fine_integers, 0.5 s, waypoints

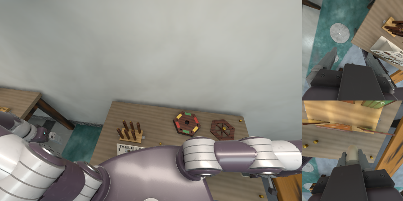R -32 -579 165, 0 -2 -100, -1 -100 2, 36. L 278 418 407, -1 0 -100, 0 -100 0, 94. Base. Camera 9 -16 1021, 55 -12 -83, -21 -98 0
-3250,-57937,16511,31203,-144,-6,3586,27807,41833,40673,31378,-10,-112,9400,0,0,0

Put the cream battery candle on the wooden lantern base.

5541,-54267,26018,31406,14,-19,3106,27812,41827,40686,31408,-6,4,9400,16,12,1
